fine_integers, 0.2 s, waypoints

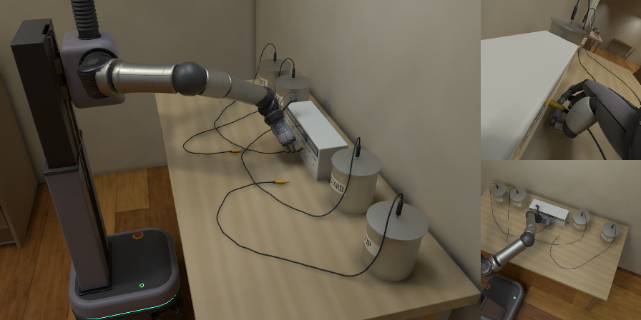R 630 -301 34, 46 -3 -89, -7 -100 0, 4, tips 12 27 90, 16 49 92, 6 38 53, -9 36 47. Base. Camera 185 -1408 795, 19 81 -56, 97 -24 -2
63008,-30093,3408,30330,-1133,7469,391,1248,2676,9009,1571,4864,9218,554,3790,5260,-865,3606,4697,0,0,0

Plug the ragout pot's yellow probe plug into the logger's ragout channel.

63034,-30105,3362,30327,-1125,7479,1183,1248,1976,9009,1371,5764,9118,554,3690,5460,-865,3506,4897,17,-2,2
